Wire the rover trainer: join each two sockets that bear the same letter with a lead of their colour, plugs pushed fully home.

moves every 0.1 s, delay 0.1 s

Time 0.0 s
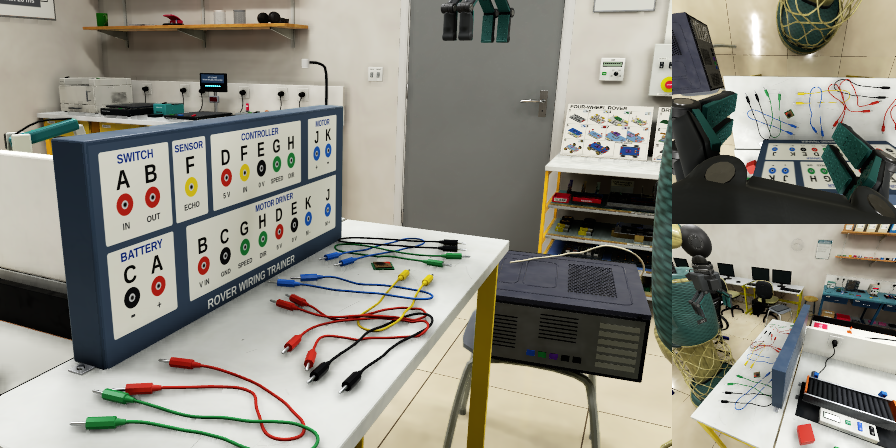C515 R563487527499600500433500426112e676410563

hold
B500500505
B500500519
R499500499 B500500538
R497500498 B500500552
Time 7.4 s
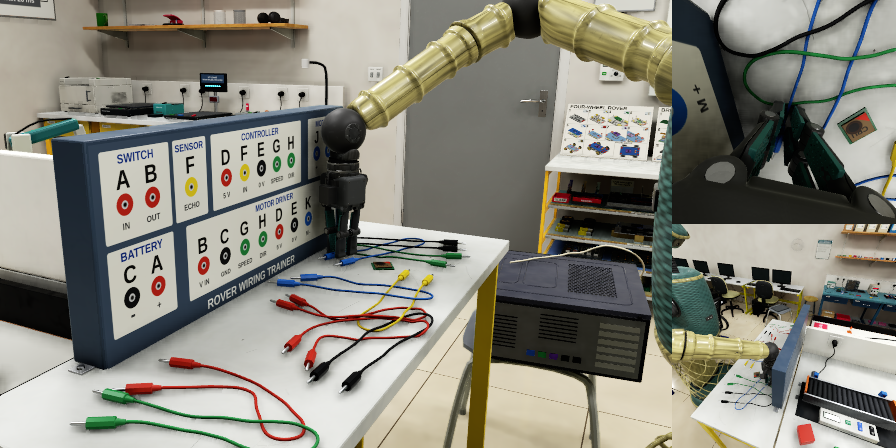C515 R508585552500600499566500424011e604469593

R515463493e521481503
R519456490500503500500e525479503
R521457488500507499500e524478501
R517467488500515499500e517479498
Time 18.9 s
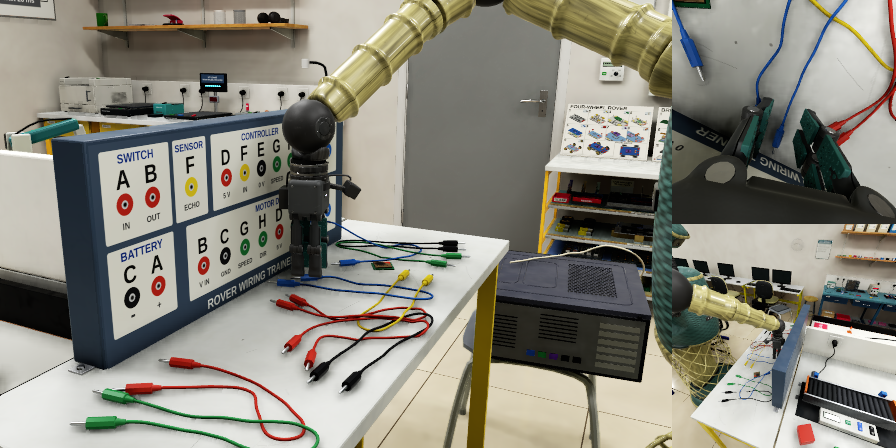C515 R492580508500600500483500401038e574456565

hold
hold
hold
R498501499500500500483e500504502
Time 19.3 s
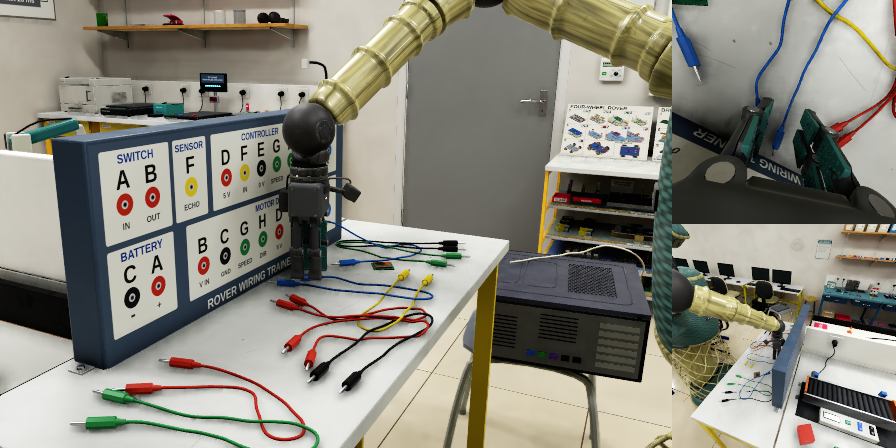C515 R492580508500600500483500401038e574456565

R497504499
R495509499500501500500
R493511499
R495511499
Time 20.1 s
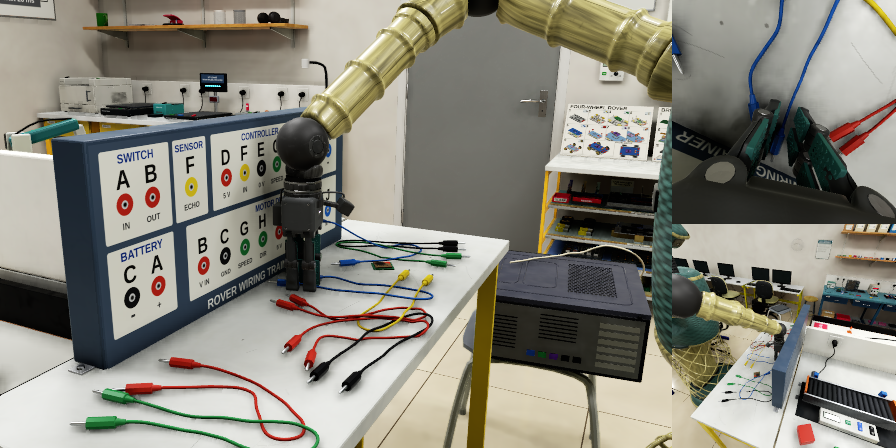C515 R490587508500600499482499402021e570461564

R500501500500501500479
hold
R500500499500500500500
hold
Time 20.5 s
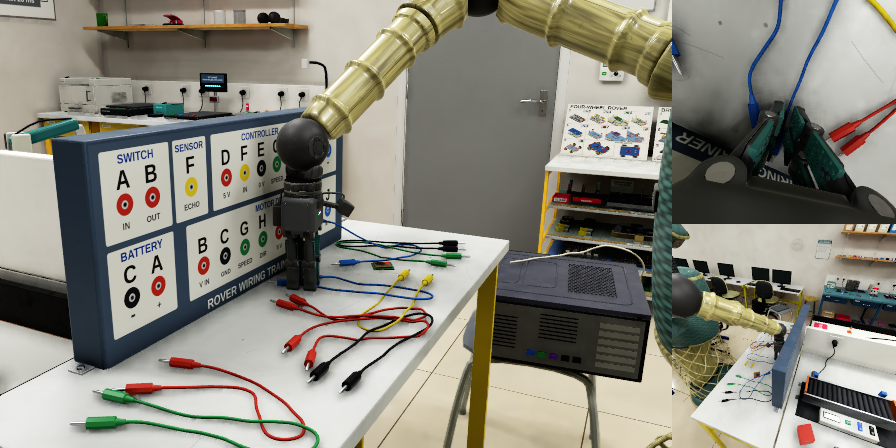C515 R490587508500600500482499402011e570461563

hold
R501495500
R504488500e506495504
R512475498e514485506
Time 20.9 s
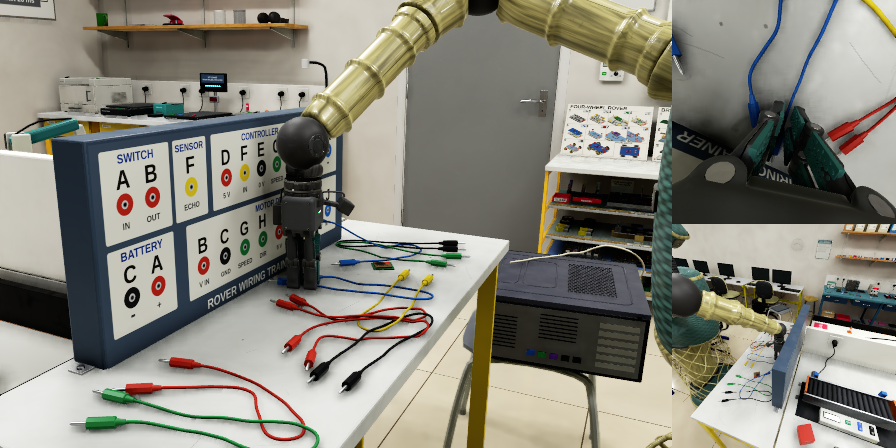C515 R490584507500600500482500402011e571459564

R520463496e522475507
R526455497e529470509
R530454500500501500500e533470510
R533459509500502499500e538473514
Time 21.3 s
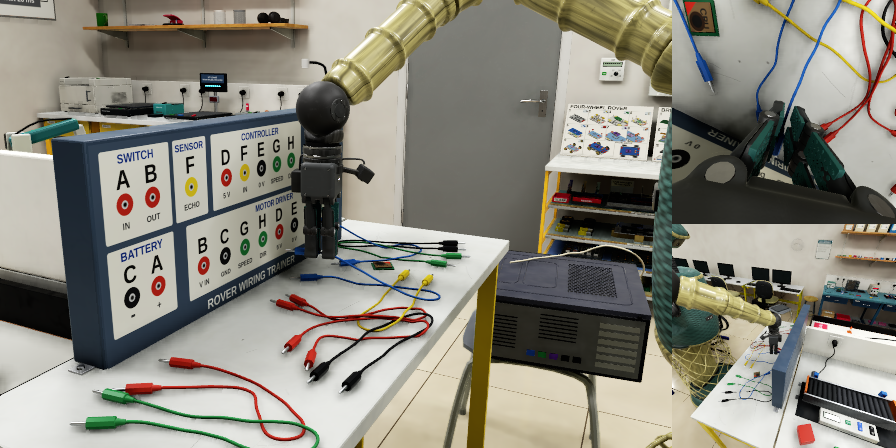C515 R501567507498600500481499402011e583447568

R534465518500504499500e542478518
R533472528500505499500e544485521
R531477536500506499500e546490523
R530481541500507499500e548494524
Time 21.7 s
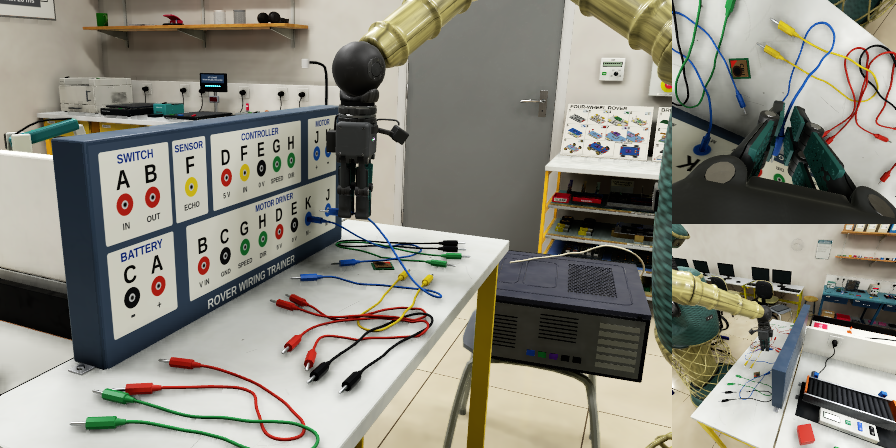C515 R515554518499600500475499403011e603440577

R528483546500507499500e549497524
R522488551500508499500e545502522
R515493553500508499500e539507520
R507499553501507499500e529510517
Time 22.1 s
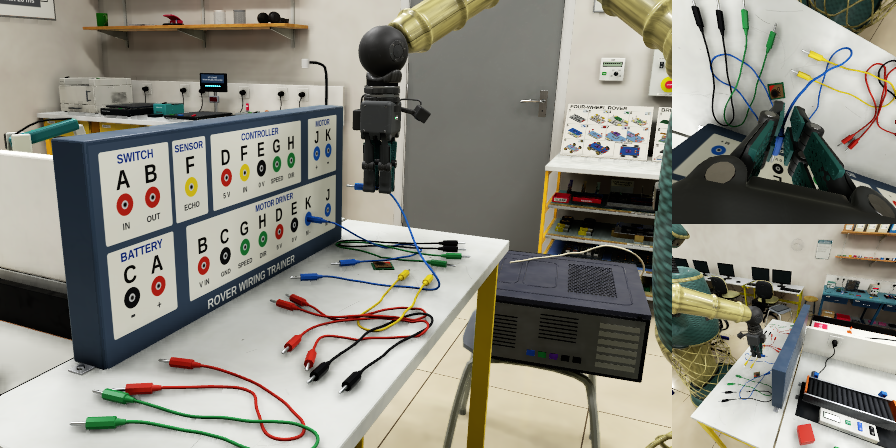C515 R525549539499600499464498407011e622441587

R501505550501506499500e519511513
R495512540501505500500e507512509
R490518531501504500500e496513506
R486526522e487513504
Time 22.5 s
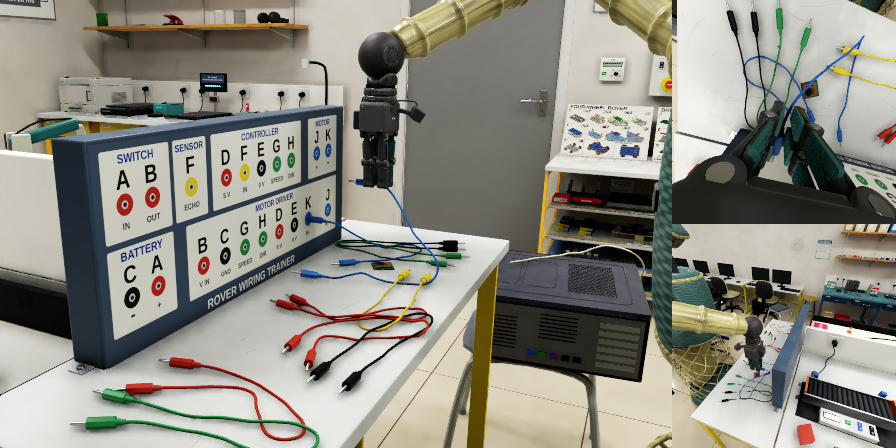C515 R523553557500600499457499410011e626446592

R485531514e482514502
R486530508e481514501
R489524505
R493516503500501501500
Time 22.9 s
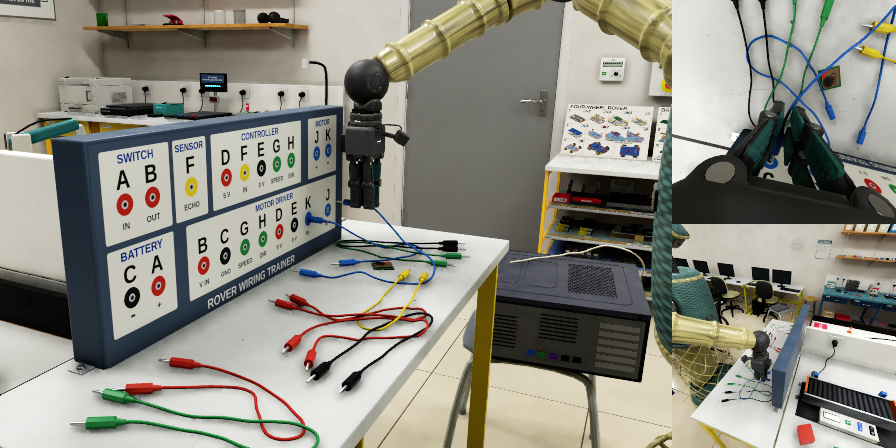C515 R518566561500600500457500410011e618452592

R496509502
hold
hold
hold
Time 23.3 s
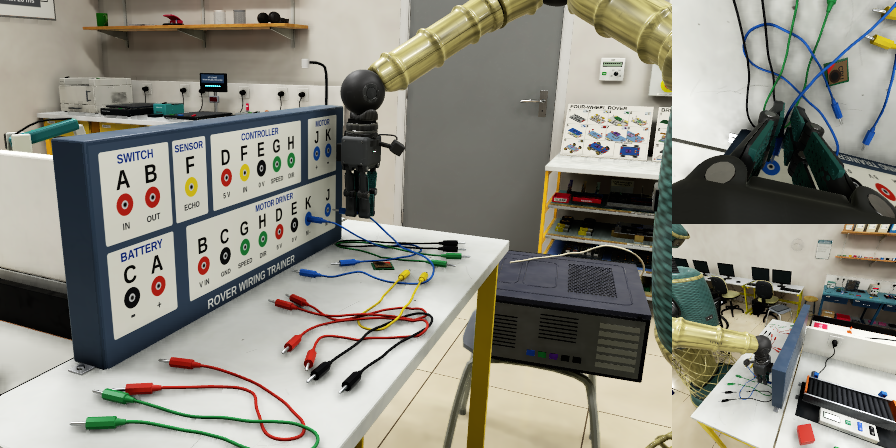C515 R517568562499600500456499410011e617453592

hold
R498501500
R497501500
R496501500
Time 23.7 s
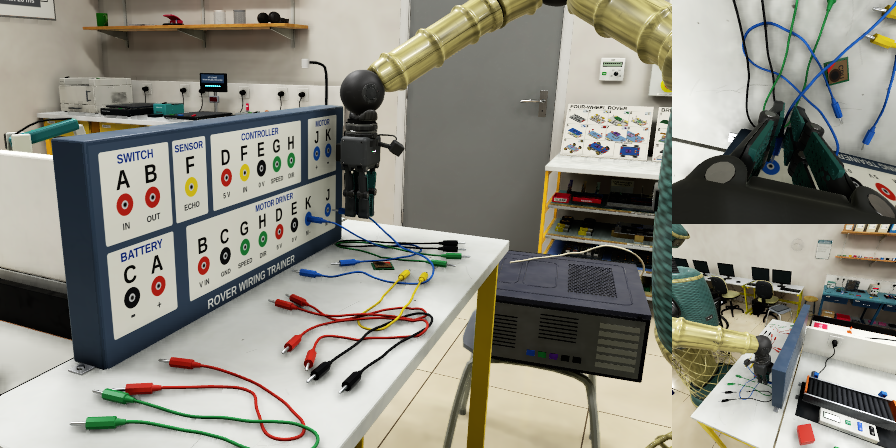C515 R516568562499600499456499410011e617453592

R496501500
R495501502
R493500503
R494499502
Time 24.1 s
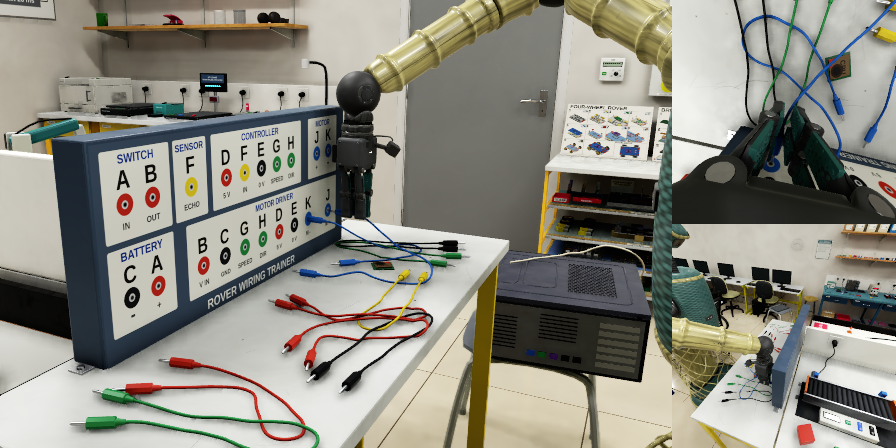C515 R514569563500600499456499410011e615454592

R495499501
hold
hold
hold
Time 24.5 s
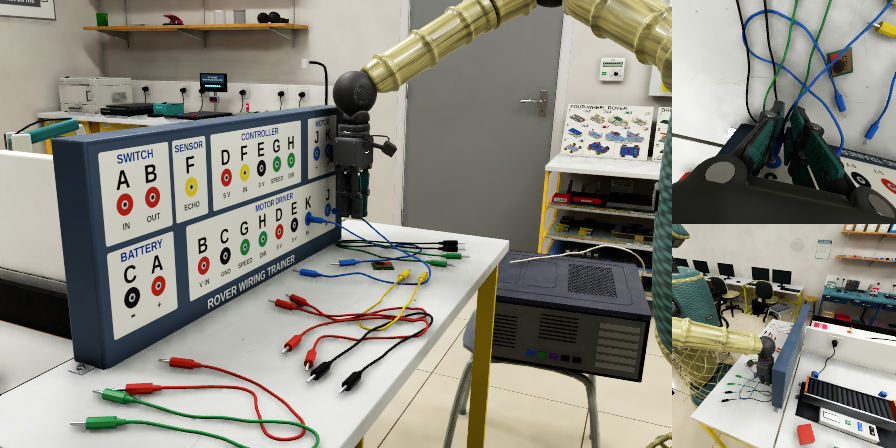C515 R513569563500600500456499410011e614454591

R497499501
R496499501500499500510
R496499501500500500505
hold
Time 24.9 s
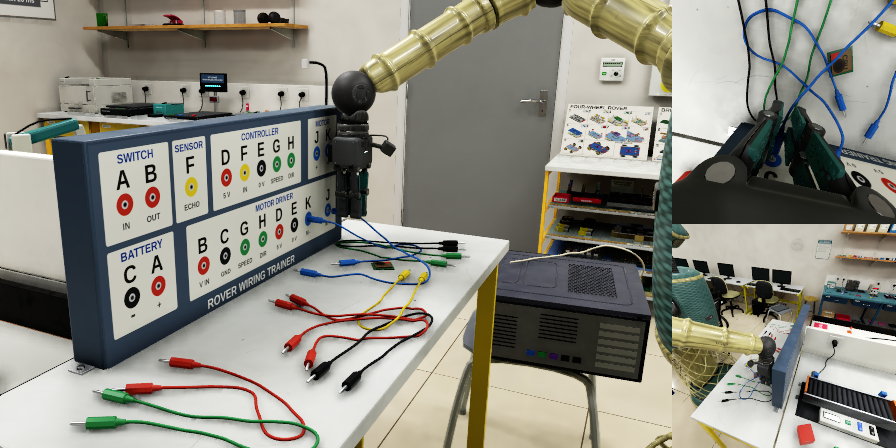C515 R512569564500600499456499410021e613454591

R500500500
R502500499
R505500498501499502500e507500503
R507500497502499504500e511499504
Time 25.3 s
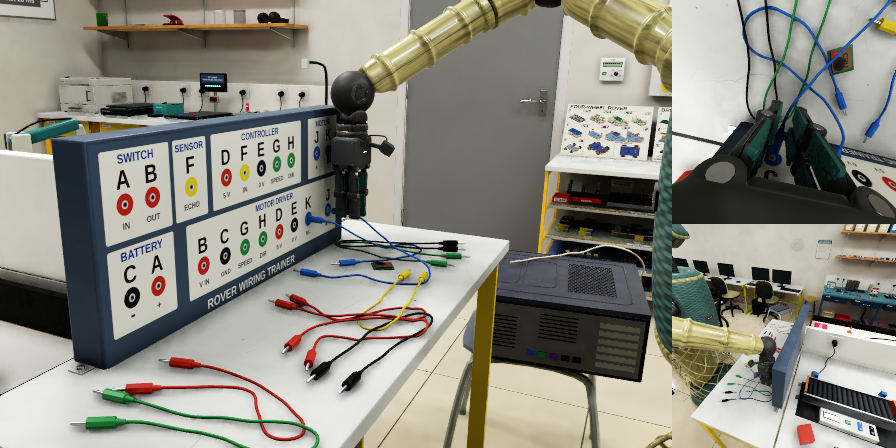C515 R512569563499600500456499410016e614454591

R509500496502500504500
R508500496502500503500
R504500497
hold
